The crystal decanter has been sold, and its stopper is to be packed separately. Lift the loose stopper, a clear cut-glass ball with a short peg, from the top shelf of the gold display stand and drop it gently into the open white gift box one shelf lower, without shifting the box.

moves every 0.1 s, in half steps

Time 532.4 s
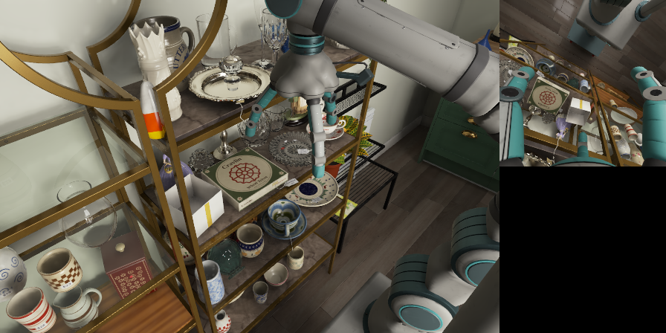C540 R522596390500600500426500432185t500394679i591553679m409553679e600569331

Rt500501500i499500500m501500500
R499496503501502504500t500512500i490494500m510494500
R498490507505504507500
R497484514510508513500t500510499i491495499m509495499
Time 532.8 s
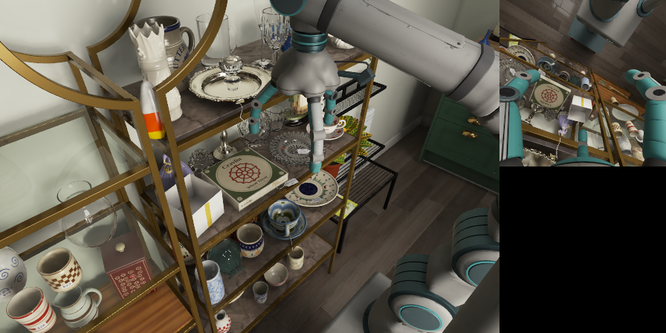C540 R521594391496600503425499434169t500406679i581547679m419547679e601569330

R494476524513514521500t500507499i491495499m509495499
R491470532517516526500t500506500i490494500m510494500
R485468538518516529500t500506500i490494500m510494500
R480470542518518529500t500506500i489494500m511494500
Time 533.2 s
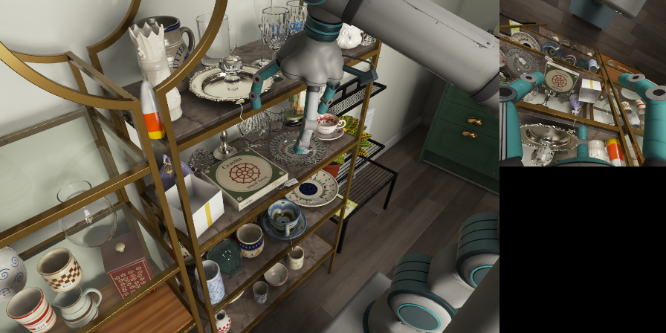C540 R518588399478596516418491443144t500415679i569540679m431540679e605570327

R477468546520518529500t500507500i490494500m510494500
R472470550520518529500t500508500i490494500m510494500
R471468552520518529500t500509500i490494500m510494500
R468470556520518529500t500509500i490494500m510494500
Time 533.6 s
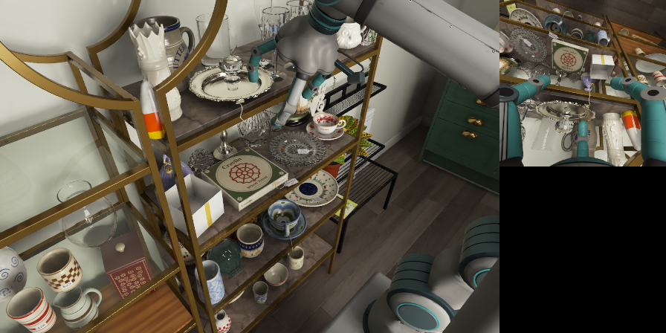C540 R511581410462587533414480452118t500425679i557533679m443533679e608571324

R465470559520518529500t500509500i496498500m504498500
R462470562518518529500t500509500i497498500m503498500
R460470563519518531500t500509500
R463474558519516527500t500503500i493496499m507496499
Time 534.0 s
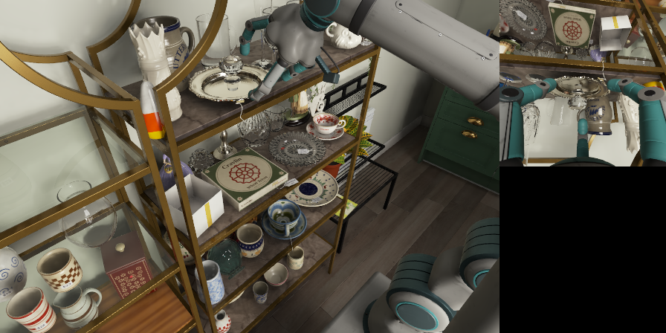C540 R503574424450572549414468461103t500437679i552530679m448530679e607571323

R468478549518514523500t500511498i482490496m518490496
R475482540514510518500t500505500i495497500m505497500
R481488529510508513500t500501500i506504501m494504501
R489494515506504509500t500497501
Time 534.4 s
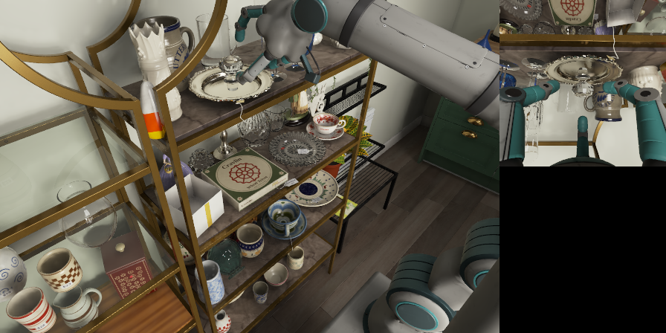C540 R498570433447561558415461464093t500441678i547528678m452528678e606571324

R496498506
hold
hold
hold
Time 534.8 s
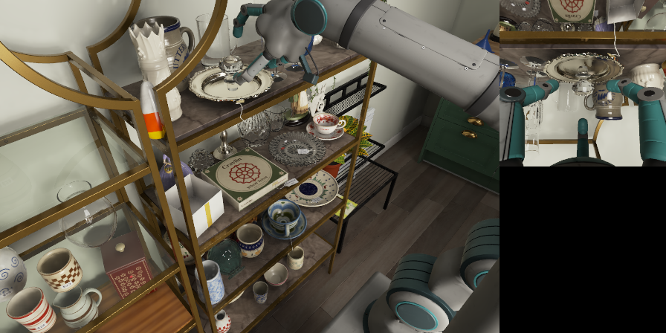C540 R497570433446560559416460463099t500440679i551530678m449530678e606571324

R490508508503502503500t500505500i496497500m504497500
R479516519507502506500
R469526530507500508500t500505500
R463532538510500509500t500505500i496498500m504498500
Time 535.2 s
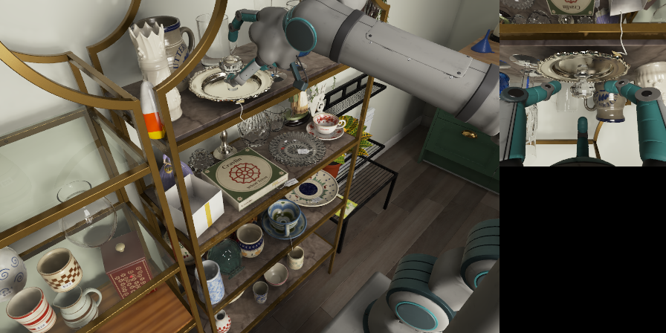C540 R492574438444555561417458462090t500445679i547527679m453527679e606571324

R463534538509502507500t500505500i496498500m504498500
R471526531507502506500t500505500i496498500m504498500
R480520521504500505500t500505500i496498500m504498500
R488512513503500503500t500505500i496498500m504498500
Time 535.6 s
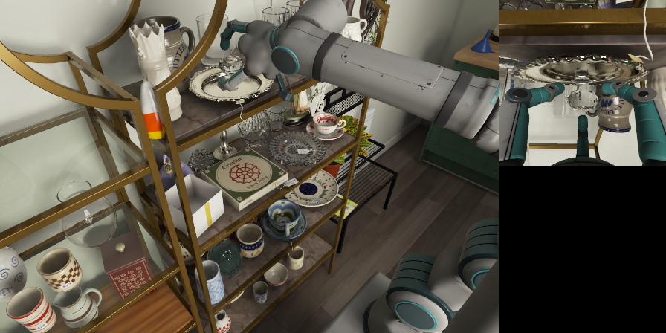C540 R487579444442551564419457461078t500452679i542525679m457525679e602570326

R494506507t500505500i496498500m504498500
Rt500505500i496498500m504498500
R500500500t500505500i496498500m504498500
Rt500505500i496498500m504498500
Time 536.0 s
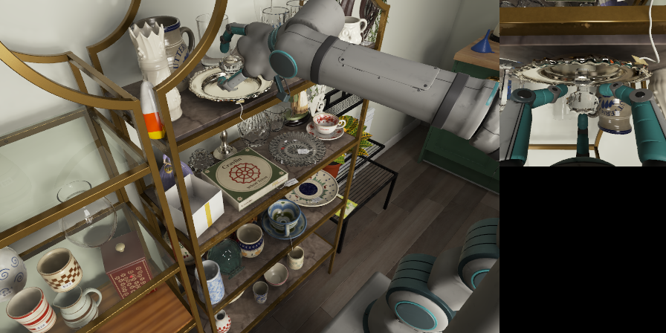C540 R486580445442550565419457461067t500459679i538522678m462522679e602570326

Rt500505500i497498500m504498500
Rt500505500i497498500m503498500
Rt500505500i497498500m503498500
Rt500505500i497498500m503498500
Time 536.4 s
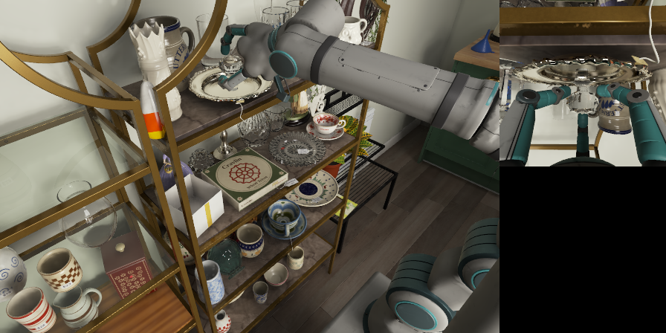C540 R486580445442550565419457461056t500465679i534520678m466520678e602570326

Rt500505500i497498500m503498500
Rt500505500i497498500m503498500
Rt500505500i497498500m503498500
Rt500501500i500500501m504498500
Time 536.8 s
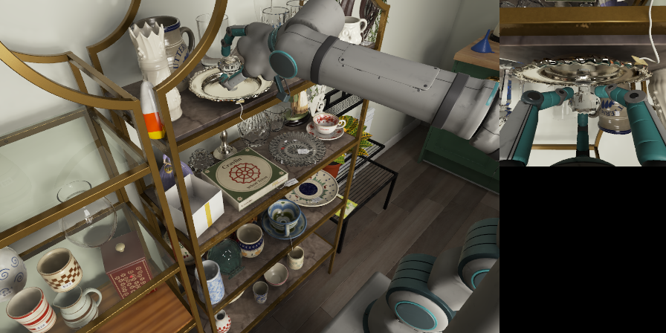C540 R486580445442550565419457461048t500470679i530518679m469518679e602570326

Rt500503499i497498499m503498499
Rt500509496i490494495m511493495
Rt500515493i482490491m518489491
Rt500516492i482490491m519488490
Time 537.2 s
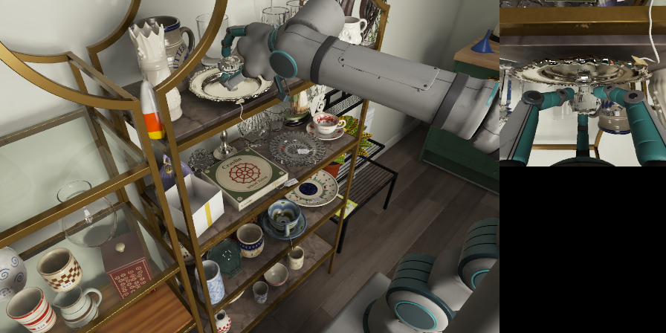C540 R486580445442550565419457461043t500472678i528516677m471517678e602570326

R500496500t500515493
R502484499i484491492
R508468493
R524454473
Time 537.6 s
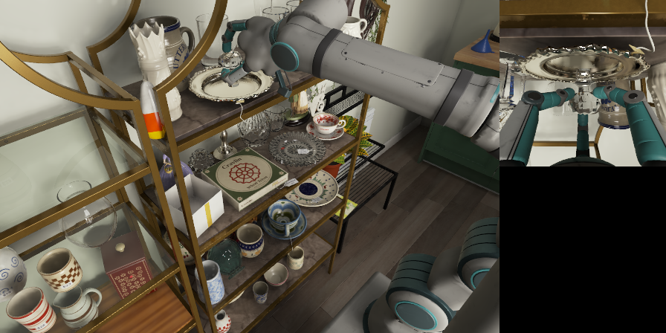C540 R487576443442550564419457461040t500474677i527516677m473516677e602570326

R542448453
R559456436
R568476426
R571490418500498500500
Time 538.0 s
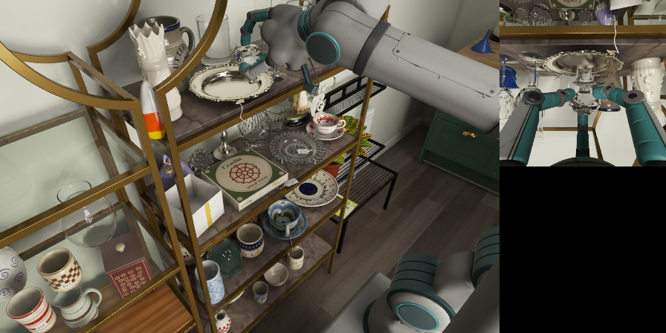C540 R500568429442550565419457461040t500474677i527515677m473516677e614575320

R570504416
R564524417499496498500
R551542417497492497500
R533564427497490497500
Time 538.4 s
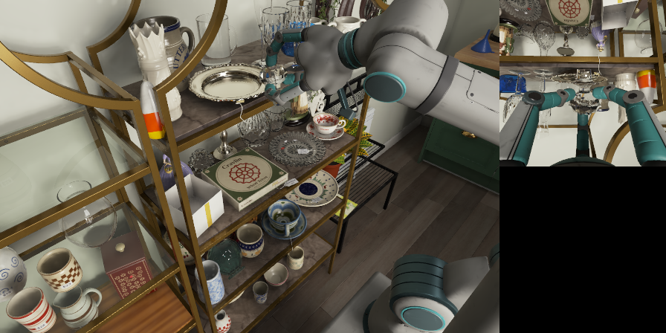C540 R513575411440550562420457457040t500474677i527515677m473516677e635587317

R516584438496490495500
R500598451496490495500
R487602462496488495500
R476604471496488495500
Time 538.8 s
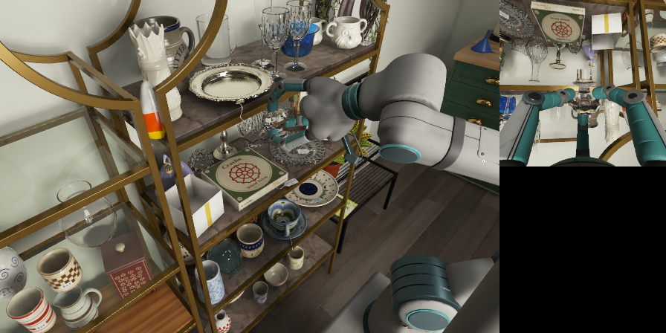C540 R512596401437553556423458452040t500474677i527515677m473516677e649598323

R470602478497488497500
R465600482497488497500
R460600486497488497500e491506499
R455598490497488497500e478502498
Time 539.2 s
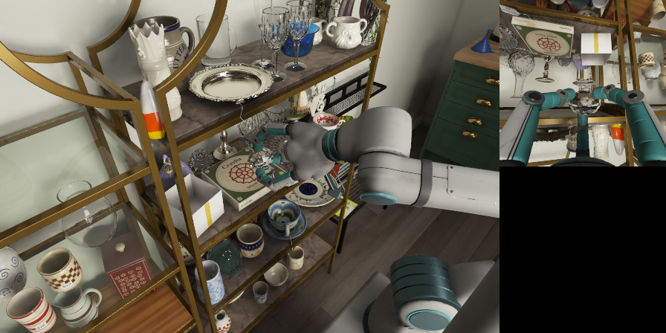C540 R503619397433556550426459447040t500474677i527515677m473516677e650600325

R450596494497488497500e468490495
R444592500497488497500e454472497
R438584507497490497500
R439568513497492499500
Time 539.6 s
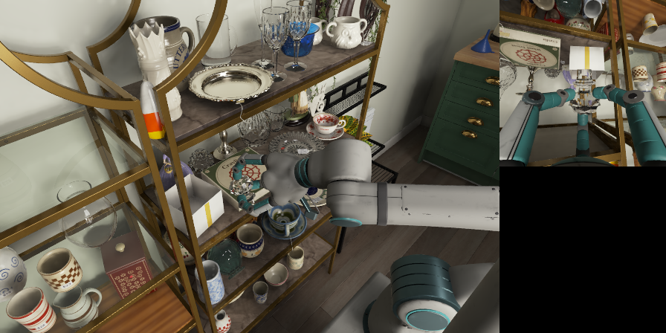C540 R491638397431559543429460442040t500474677i527515677m473516677e640595324

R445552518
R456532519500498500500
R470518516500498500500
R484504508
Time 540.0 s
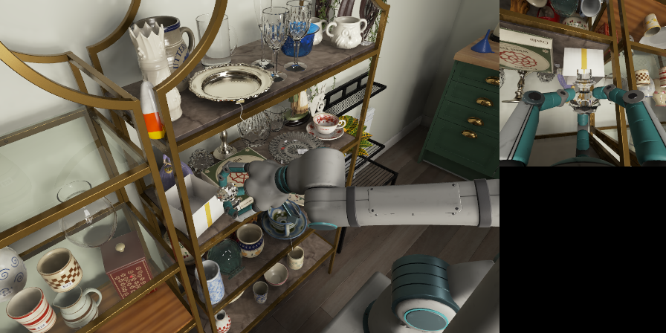C540 R482645401431559541430460441040t500474677i527515677m473516677e628587325

hold
hold
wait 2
R487498510
R471498518501498502500
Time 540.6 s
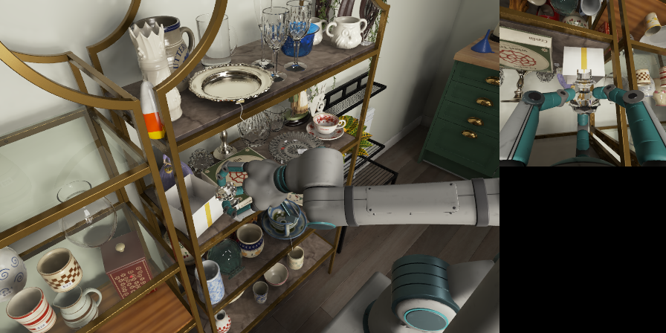C540 R481645402430559542430459441040t500474677i527515677m473516677e626586325

R452498530
R436498538501498502500
R429500543
R428502546500498500500
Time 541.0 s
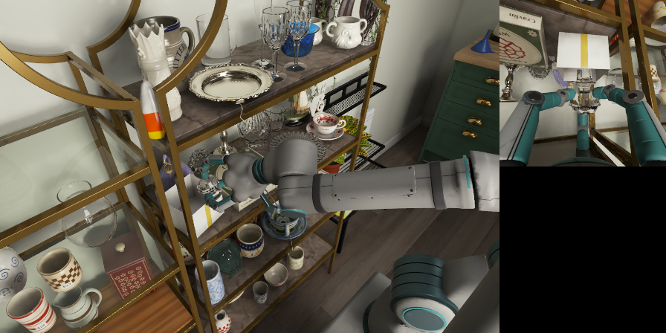C540 R468645409430558541432459440040t500474677i527515677m473516677e609578329

R427508544499498498500
R431518542499500496500
R444534533496500491500
R461544522493500488500
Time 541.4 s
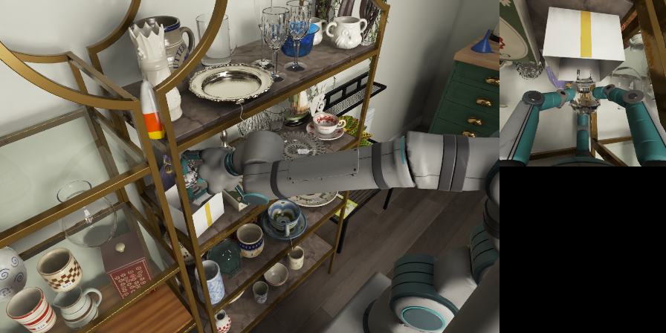C540 R454650418432562539430461440040t500474677i527515677m473516677e589573337

R479542513494500490500
R491536506494500491500
R499528503
R500522500499500496500
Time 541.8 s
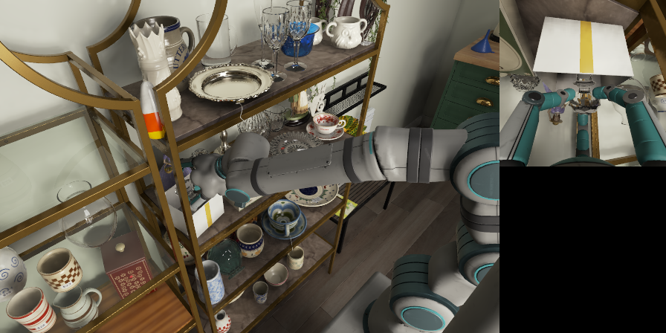C540 R451658420436568536428463441040t500474677i527515677m473516677e581573340

hold
R500502500
R500498500
Ri485491494
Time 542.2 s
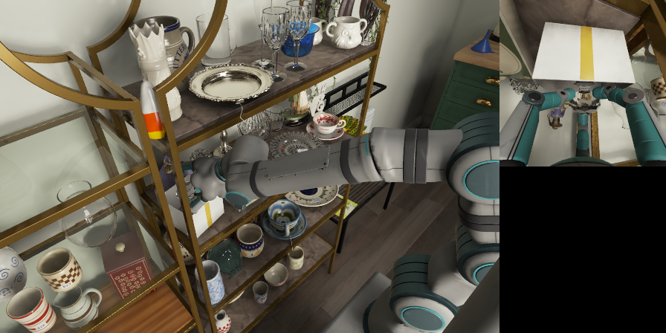C540 R451660420437569536427464442040t500474677i527515677m473516677e580573341

Rt500510495i489494495m512492494
Rt500503499i496498499m504497499
Rt500499500i501501500m499501500
Rt500497500i503502500m497502500
